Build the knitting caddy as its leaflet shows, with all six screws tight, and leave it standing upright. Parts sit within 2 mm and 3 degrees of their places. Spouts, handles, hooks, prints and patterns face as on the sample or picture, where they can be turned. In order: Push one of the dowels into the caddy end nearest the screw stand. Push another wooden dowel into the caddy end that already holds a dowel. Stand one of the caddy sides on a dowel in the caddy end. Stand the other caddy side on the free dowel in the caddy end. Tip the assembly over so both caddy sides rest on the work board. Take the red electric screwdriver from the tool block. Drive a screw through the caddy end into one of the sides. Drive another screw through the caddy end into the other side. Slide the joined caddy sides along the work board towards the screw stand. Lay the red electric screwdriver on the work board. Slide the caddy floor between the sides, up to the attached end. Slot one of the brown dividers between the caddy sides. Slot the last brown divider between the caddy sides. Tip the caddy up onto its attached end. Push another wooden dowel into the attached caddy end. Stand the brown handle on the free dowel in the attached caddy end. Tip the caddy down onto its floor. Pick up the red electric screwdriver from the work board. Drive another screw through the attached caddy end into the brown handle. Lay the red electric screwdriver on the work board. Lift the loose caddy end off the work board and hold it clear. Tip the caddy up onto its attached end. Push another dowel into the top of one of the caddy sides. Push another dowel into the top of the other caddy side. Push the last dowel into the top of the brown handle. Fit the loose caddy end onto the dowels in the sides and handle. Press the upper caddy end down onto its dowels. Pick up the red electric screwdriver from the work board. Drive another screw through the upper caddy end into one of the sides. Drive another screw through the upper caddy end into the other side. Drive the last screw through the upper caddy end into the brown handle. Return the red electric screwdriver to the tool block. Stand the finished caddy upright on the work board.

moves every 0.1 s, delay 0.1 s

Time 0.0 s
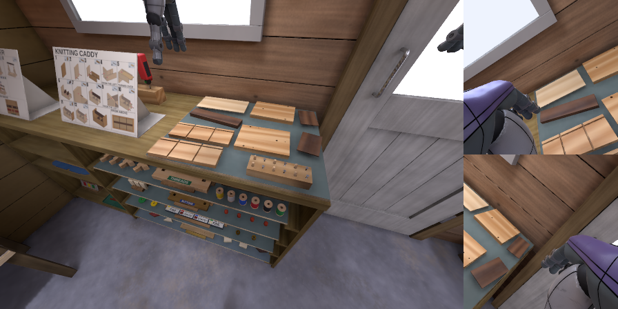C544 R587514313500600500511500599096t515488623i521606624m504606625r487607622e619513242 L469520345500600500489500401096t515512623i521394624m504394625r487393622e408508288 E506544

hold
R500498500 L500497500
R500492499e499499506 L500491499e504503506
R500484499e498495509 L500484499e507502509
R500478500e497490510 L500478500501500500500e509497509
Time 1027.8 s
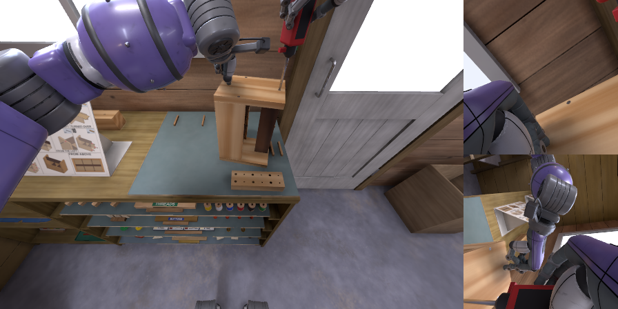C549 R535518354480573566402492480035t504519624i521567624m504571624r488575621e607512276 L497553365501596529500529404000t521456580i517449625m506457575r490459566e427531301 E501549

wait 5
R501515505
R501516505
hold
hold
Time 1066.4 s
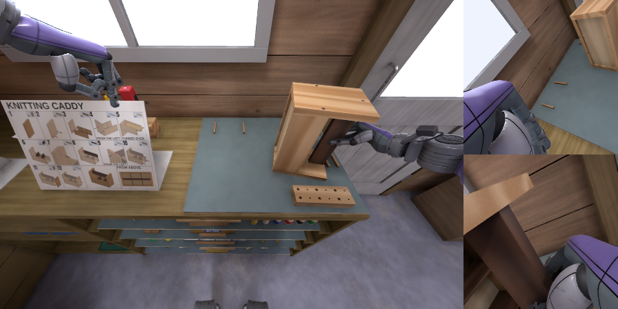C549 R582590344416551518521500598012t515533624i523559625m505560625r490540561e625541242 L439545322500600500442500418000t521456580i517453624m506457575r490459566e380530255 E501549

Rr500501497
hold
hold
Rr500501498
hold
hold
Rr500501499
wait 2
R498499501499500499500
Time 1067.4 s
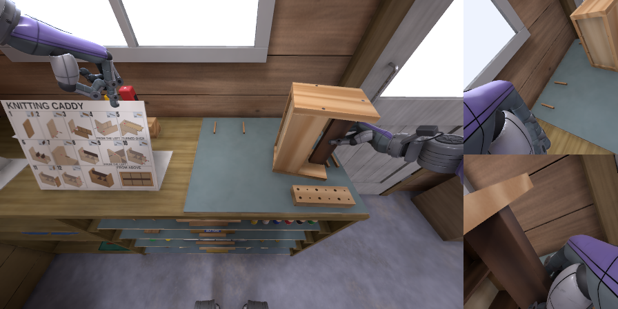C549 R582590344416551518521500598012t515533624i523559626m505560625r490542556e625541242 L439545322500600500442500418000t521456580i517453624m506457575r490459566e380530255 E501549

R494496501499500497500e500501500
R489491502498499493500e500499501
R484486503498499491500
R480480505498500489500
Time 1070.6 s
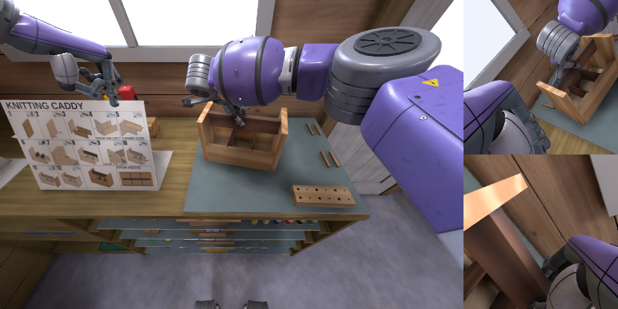C549 R509585360549587489522500598012t516532624i524558625m509559625r490543556e545526304 L439545323500600500442500418000t521456580i517453624m506457575r490459566e380530255 E501549

hold
hold
R500500499
R500499500
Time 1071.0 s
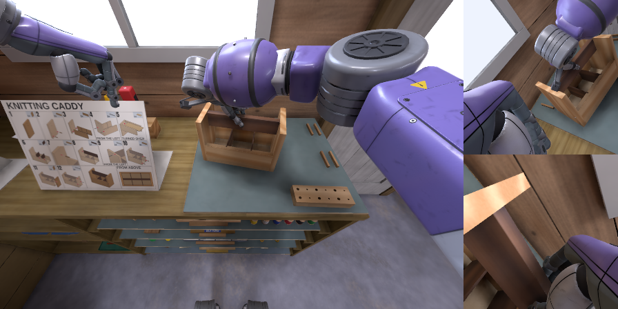C549 R509585360550586489522500598011t516532624i524558625m509559625r490543556e543527304 L439545322500600500442500418000t521456580i517453624m506457575r490459566e379530255 E501549

R501498500
R501497500
hold
Rt503536482i496483493
hold
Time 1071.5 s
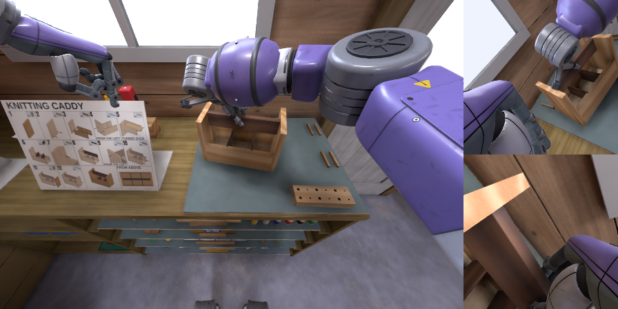C549 R509585360550586489521500598012t516532624i524558625m509559625r490543556e544526304 L439545322500600500442500418000t521456580i517453624m506457575r490459566e379530255 E501549

hold
R501500500t501519493i498491497m498492496
Rt500499500i500499500m500499500
Ri500501500m500501500
Rt500499500i500502500m501502500
Rt500499500i500502500m500502500
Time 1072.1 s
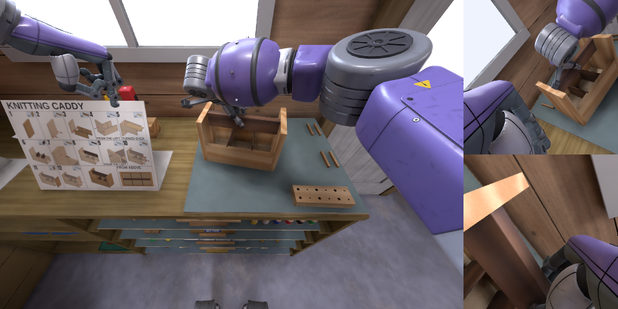C549 R509585360550586489522500598017t517529625i525560625m509561626r490543556e544527304 L439545322500600500442500418000t521456580i517453624m506457575r490459566e379530255 E501549

Rt500498500i500503500m500503500
Rt499493500i500508500m499508500r500498504
Rt499491500i499512500m499512500r500499505
Rt499493500m498510500r500499505
Rr500499505
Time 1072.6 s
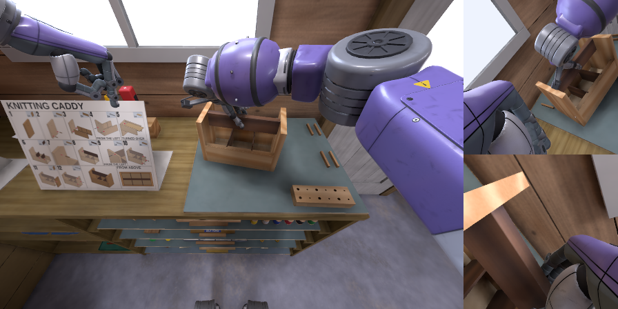C549 R509585360550586489522500598033t516522625i524570625m508570626r490542560e544527304 L439545322500600500442500418000t521456580i517453624m506457575r490459566e379530255 E501549

Rr500499504
Rm499500500r500499504
hold
Rt500501500
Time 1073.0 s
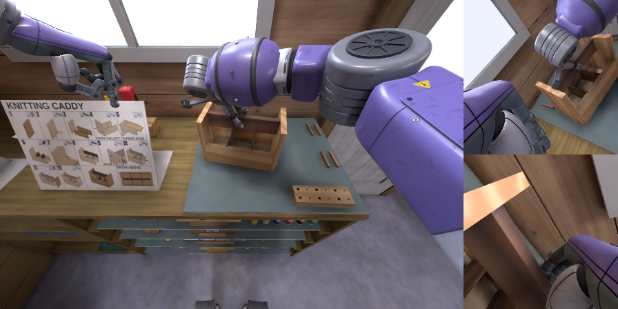C549 R509585360550586489521500598038t515520625i524573625m506573626r490541566e544527304 L439545322500600500442500418000t521456580i517453624m506457575r490459566e379530255 E501549

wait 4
R499498500
R497495501
R494490501
R490483502
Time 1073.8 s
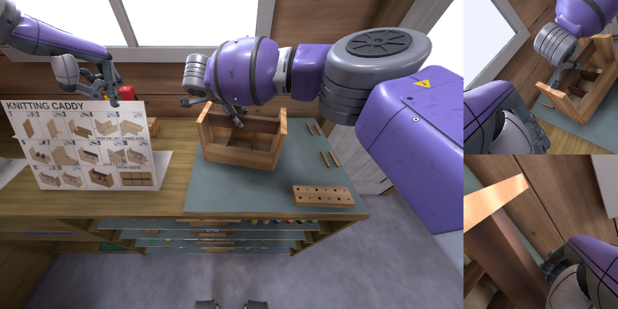C549 R508583360550586489522500598038t515521625i524573625m506573626r490541566e543526304 L439545322500600500442500418000t521456580i517453624m506457575r490459566e379530255 E501549

R489477502500499501500
R490474501
R498474496500497502500
R511476489499493505500
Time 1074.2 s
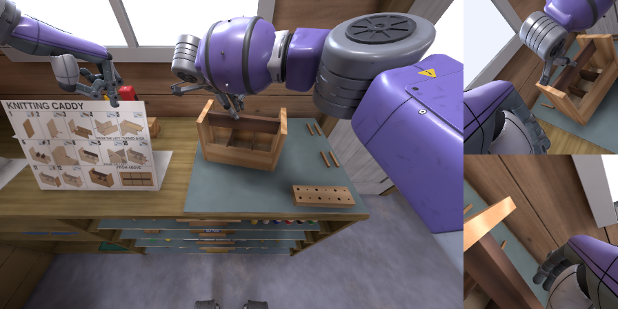C549 R504574361549586489520501598038t515521625i524573625m506573626r490541566e542521303 L439545322500600500442500418000t521456580i517453624m506457575r490459566e380530255 E501549

R525479482498489507500e555480496
R537480476498486509500e571482490
R543481472498485510500e577487483
R543483472498485510500
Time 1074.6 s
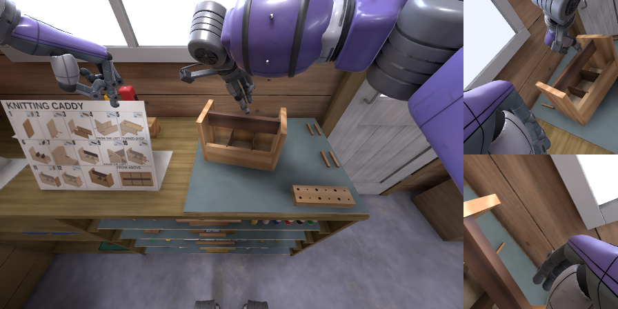C549 R516565353541591496503504600038t515521625i524573625m506573626r490541566e569514299 L439545323500600500442500418000t521456580i517453624m506457575r490459566e379530255 E501549

R543484472497485510500
R543483473497485510500
R545482472497485510500
R543483472497485510500
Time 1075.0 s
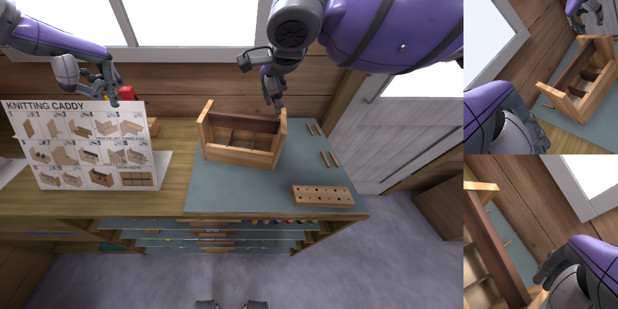C549 R534557341527596501479505598037t515521625i524573625m506573626r490541566e598515284 L439545323500600500442500418000t521456580i517453624m506457575r490459566e380530255 E501549

R542483473497485510500e550508448
R543483473497485510500
R543483474498485510500
R541485475498486510500
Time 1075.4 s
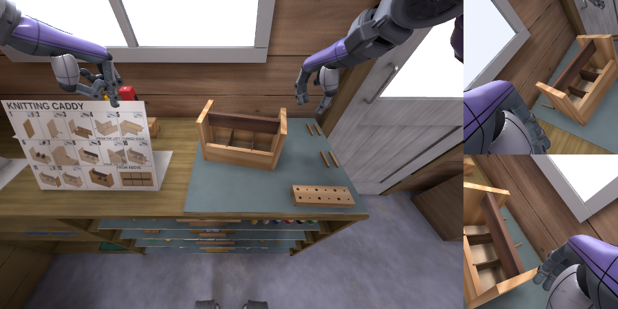C549 R551550330512599502457504590037t515521625i524573625m506573626r490541566e618520262 L439545323500600500442500418000t521456580i517453624m506457575r490459566e380530255 E501549

R533488480498489508500
R524491486498492505500
R514495493498495503500
R506498497
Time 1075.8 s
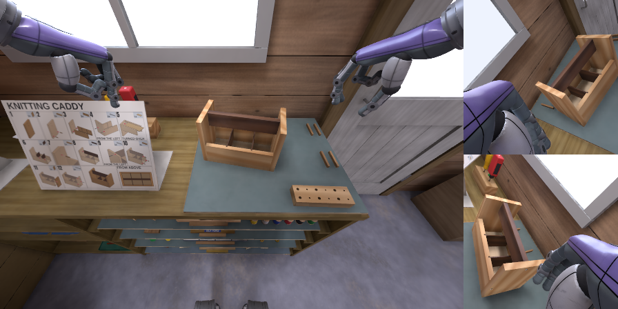C549 R563545322502600501444500583037t515521625i524573625m506573626r490541566e623524250 L439545323500600500442500418000t521456580i517453624m506457575r490459566e379530255 E501549

hold
hold
hold
Lt500500508i499490503m500500504r500501501
Lt498508529i499477504m499496520r500502513
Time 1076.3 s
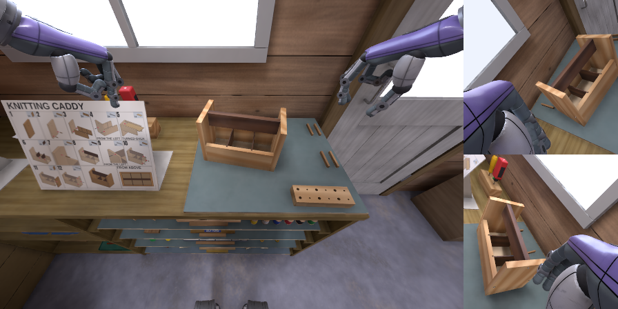C549 R564545322501600500443500582037t515521625i524573625m506573626r490541566e623524250 L439545323500600500442500418000t521456582i517451625m506457575r490460566e379530255 E501549

Lt496532543i500459503m498475542r499493537
Lt495551534i501454498m499452544r497456553
Lt496546516i502469497m499443529r498439542
Lt498529501i502480496r499447519
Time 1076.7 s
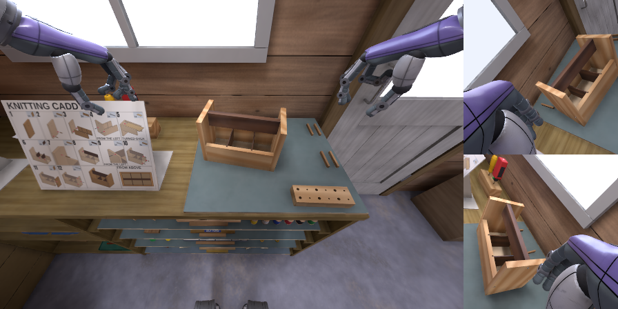C549 R564545322501600500443501582037t515521625i524573625m506573626r490541566e623524250 L439545323500600500442500418076t516500625i518403626m504415624r488426621e379530255 E501549

Lt499512498i503491498m500479501r500469501
Lr500486498
hold
Li501500500
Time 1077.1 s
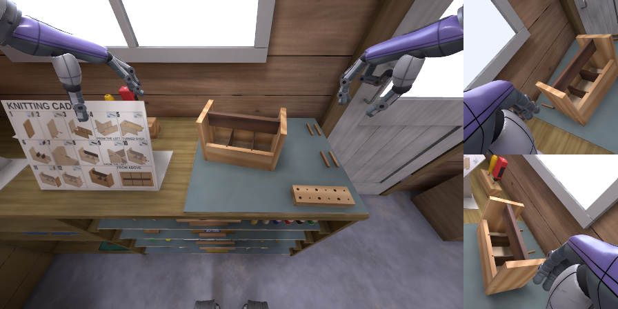C549 R564545322501600500443501582037t515521625i524573625m506573626r490541566e623524250 L439545323500600500442500418096t515512623i520394624m504394626r488394622e379530255 E501549

hold
hold
hold
hold
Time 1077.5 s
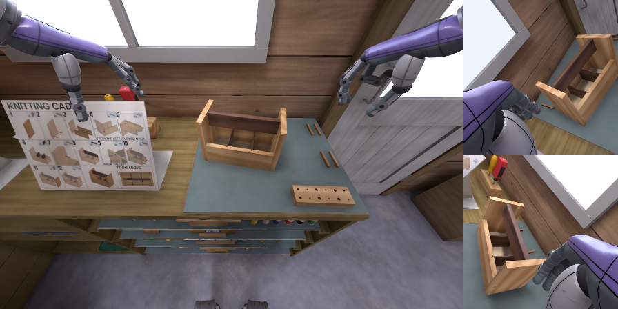C549 R564545322501600500443501582037t515521625i524573625m506573626r490541566e623524250 L439545323500600500442500418096t515512623i521396625m504394626r488393622e379530255 E501549

hold
hold
hold
hold
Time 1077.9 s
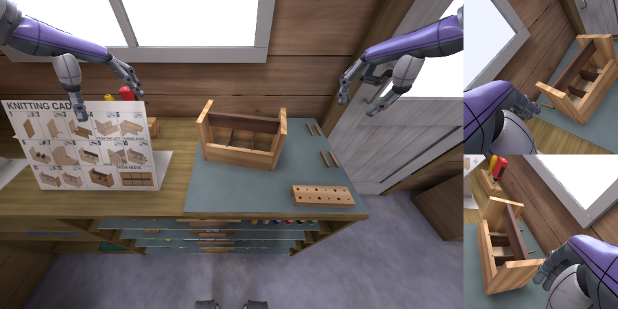C549 R564545322501600500443501582037t515521625i524573625m506573626r490541566e623524250 L439545323500600500442500418096t515512623i521396625m504394626r488393622e379530255 E501549

done
